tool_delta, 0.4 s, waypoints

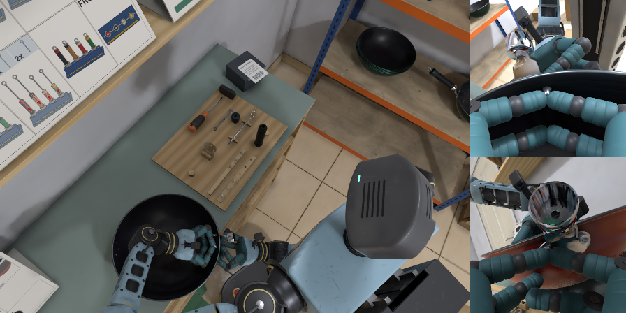R 31 1028 218, -95 -32 -5, -15 32 94, 0, tips 19 -5 108, 19 8 109, -19 -12 100, -19 -13 121. L 25 1029 229, 83 55 8, -6 24 -97, 0, tips 19 6 109, 19 -8 109, -19 -6 108, -19 5 108. Base. Camera 1090, 8 88 46, 100 -9 0

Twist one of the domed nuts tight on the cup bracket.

R500500501500500500500t500501500i500498499m500498499r500501500 L501493501508499541501t500493496i500511493m500509493r500491493 B500500500
